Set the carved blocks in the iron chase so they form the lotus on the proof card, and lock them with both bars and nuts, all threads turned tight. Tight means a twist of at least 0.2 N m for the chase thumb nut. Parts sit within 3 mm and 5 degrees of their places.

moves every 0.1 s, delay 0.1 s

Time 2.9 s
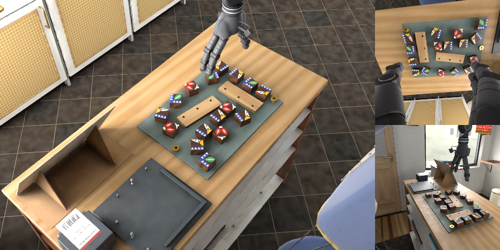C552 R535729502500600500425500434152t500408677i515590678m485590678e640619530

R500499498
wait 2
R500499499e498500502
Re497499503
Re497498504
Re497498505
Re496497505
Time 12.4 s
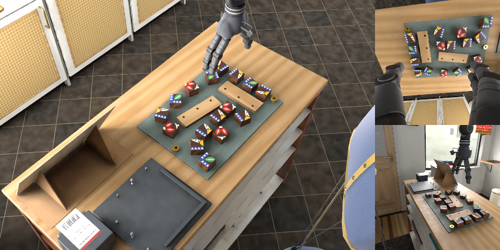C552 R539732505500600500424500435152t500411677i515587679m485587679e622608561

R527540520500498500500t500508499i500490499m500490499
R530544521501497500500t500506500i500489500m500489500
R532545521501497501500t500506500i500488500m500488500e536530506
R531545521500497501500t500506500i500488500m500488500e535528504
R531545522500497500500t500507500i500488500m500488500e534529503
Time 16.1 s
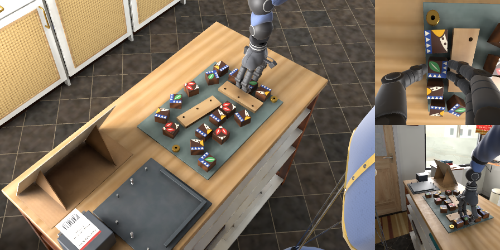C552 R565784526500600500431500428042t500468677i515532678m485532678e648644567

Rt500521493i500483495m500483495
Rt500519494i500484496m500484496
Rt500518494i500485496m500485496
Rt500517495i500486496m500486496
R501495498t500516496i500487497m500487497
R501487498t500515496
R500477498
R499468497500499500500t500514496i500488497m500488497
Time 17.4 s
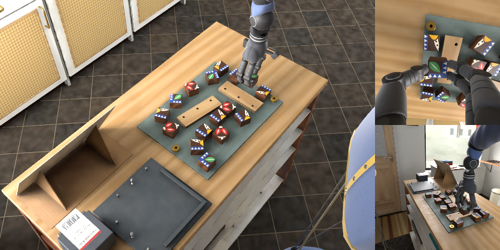C552 R562770518500600500444500417039t500469676i515531678m485531678e647642567

R480498453500467500500
R481498452499467500500e450495495
R480498452499467500500e446495492
R479498452500466500500t500512497m500490498e443497489
R479499452500466500500e443499486
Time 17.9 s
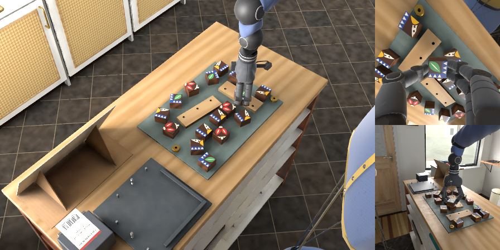C552 R552770497500600500496500400039t500469676i515531678m485531678e617640565

R479499452499467500500e446498484
R479498452499467500500t500511497e445498480
R479498453500467501500e447499478
R480498452500466501500i500491498m500491498e449501476
R480498452499467500500e450501473
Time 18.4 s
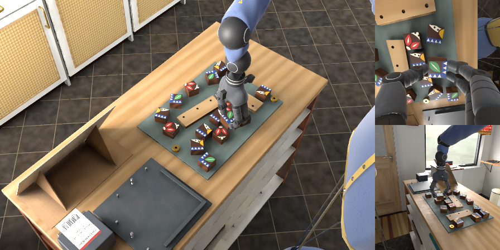C552 R539770469500600500562500421040t500469676i515531678m485531678e583638554

R480498453499467500500t500510497e452499471
R479498453500467500500
R480499452500467500500
R480498451500466500500
R480499453500466500500e460499465
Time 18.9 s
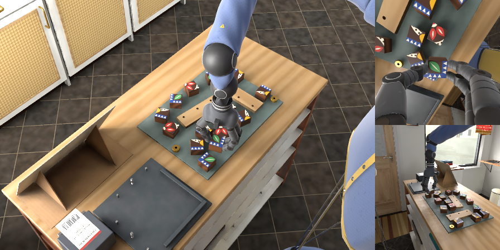C552 R528770446500600500594500467040t500468676i515531678m485531678e554637536

R479499453499467501500e463497463
R479498453499467501500
R480498451500466500500
R480498452500467500500
R480499453500468500500e471496460
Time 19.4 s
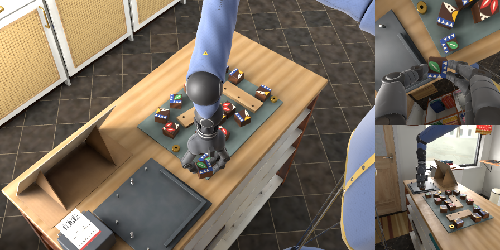C552 R516770419500600500593499536040t500468676i515531678m485531678e532636513

R482499459499471501500
R486501467499477501500
R492508480500486501500
R497512489500493501500
R499508495500497500500
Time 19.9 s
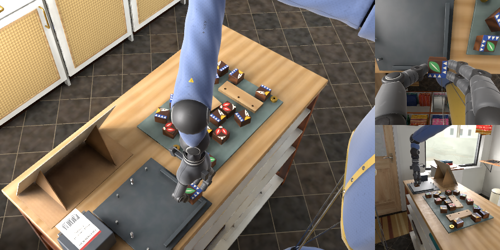C552 R507771400501600500568500573040t500468676i515531678m485531678e520636494

hold
hold
hold
hold
hold
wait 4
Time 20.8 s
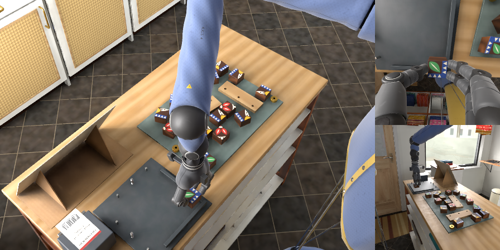C552 R507774399500600500565500576040t500468676i515531678m485531678e519638493

R500505500
R499511502
R500516501
R500518500
R501515499
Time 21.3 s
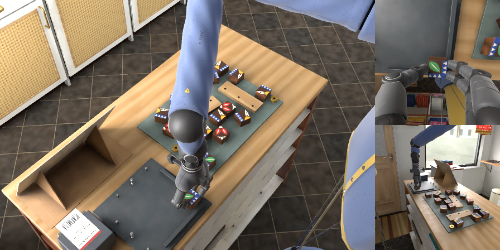C552 R506780399501600500565500576040t500468676i515531678m485531678e519641493

R501510499
R503505499
R504502499
R504500499500500501500e500498502
R504499499e500498502
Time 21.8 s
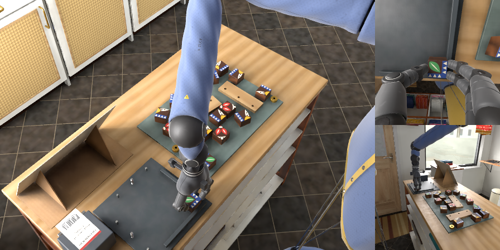C552 R507784400500600500565500576040t500468676i515530678m485531678e519645492

R504499499
R503500499t500509498i500494498m500494498
Rt500503499i500498499m500498499
Rt500499500i500501500m500501500
Rt500499500i500503500m500503500
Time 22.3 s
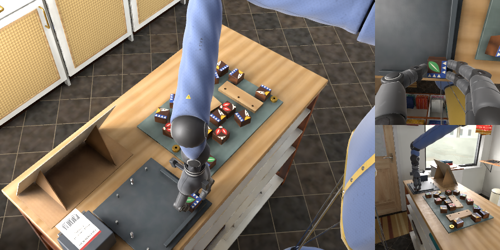C552 R508784400500600500565500576041t500466677i515530678m485530678e519645492

Rt500498500i500504500m500504500
Rt500497499i500505500m500505500
Rt500496499i500505500m500505500
Rt500497500
Rt500499500
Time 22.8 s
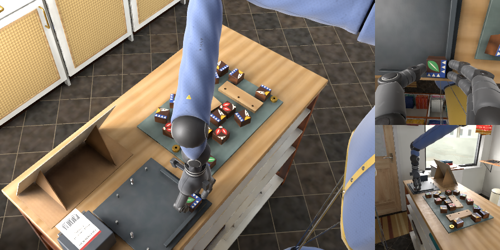C552 R508784400500600500565500576050t500462676i515535678m485535678e519645492

hold
Rt500501500
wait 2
R500488499
R499478500
R500473506
R502475515
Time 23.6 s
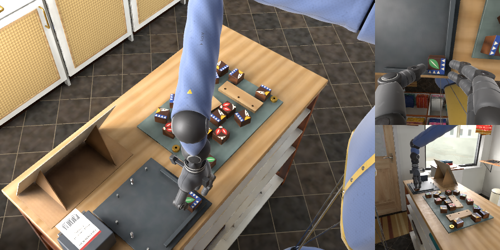C552 R508779400500600500565500576053t500462676i515537678m485537678e519642493

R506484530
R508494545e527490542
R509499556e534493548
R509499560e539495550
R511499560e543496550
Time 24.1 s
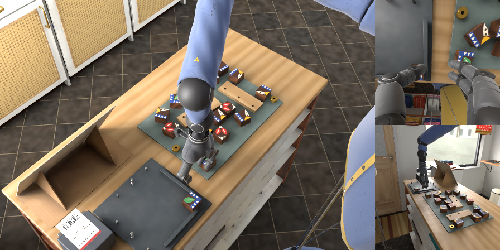C552 R511773422500600500565500576053t500462676i515537678m485537678e531634511

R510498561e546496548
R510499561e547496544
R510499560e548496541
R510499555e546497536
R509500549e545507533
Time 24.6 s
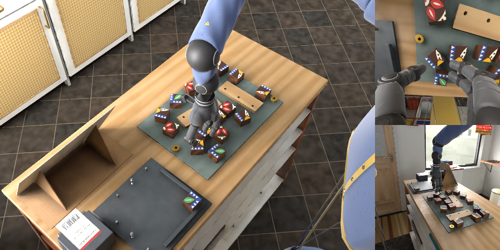C552 R516773456500600499565501576053t500462676i515537678m485537678e556631536

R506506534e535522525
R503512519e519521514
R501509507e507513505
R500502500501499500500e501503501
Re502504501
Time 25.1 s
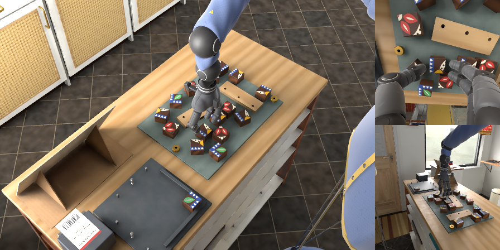C552 R518777469500600499565500576053t500462676i515537678m485537678e570637547

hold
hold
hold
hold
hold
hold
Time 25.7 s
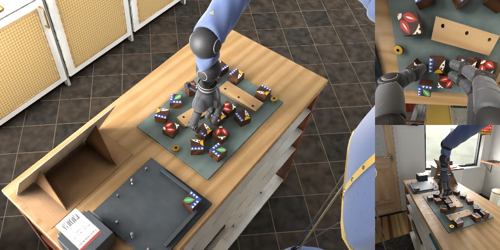C552 R518777469500600500565500576053t500462676i515537678m485537678e570638547

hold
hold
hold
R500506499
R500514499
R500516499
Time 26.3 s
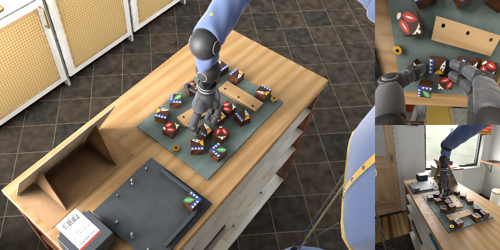C552 R518779469500600500565500576053t500462676i515537678m485537678e570639547

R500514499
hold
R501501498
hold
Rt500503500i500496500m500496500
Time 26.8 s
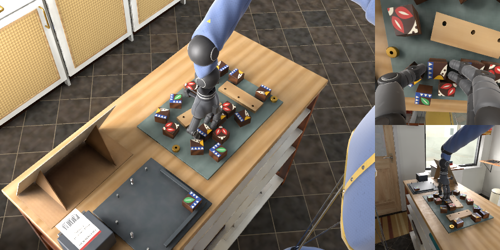C552 R518784469500600500565500576053t500462676i515537678m485537678e569643546

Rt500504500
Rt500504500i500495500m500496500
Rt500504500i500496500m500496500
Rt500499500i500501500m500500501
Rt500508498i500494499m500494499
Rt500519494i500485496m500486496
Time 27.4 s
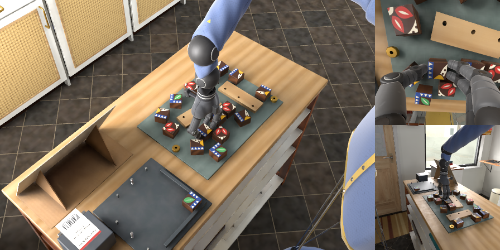C552 R518784469500600500565500576043t500466676i515532678m485532678e569643546

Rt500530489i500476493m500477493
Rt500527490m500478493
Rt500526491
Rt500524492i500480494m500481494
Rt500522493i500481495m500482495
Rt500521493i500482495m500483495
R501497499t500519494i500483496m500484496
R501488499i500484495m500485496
